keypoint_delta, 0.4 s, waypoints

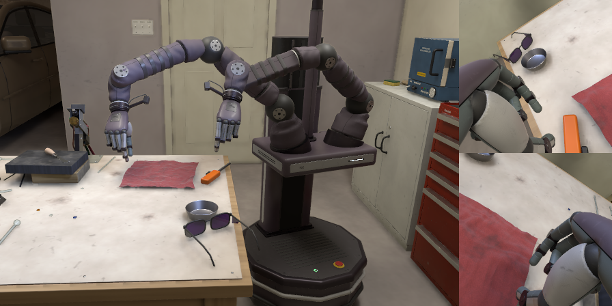R -335 445 1268, 12 99 1, 1 1 -100, 18, tips 15 18 140, 15 66 141, 7 35 80, -9 32 70, -23 32 63. L -32 390 1225, -19 98 2, 3 -2 100, 18, tips 15 -17 140, 15 -66 141, 7 -35 80, -9 -32 70, -22 -32 63. Camera 1276, 1 32 95, 100 -2 0

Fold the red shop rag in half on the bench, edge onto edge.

R501522500500499505500500496t499499500i500500500m500500500r500500500l500500500 L424564538494497503488497504t500500500i500500499m500500499r500500500l500500499
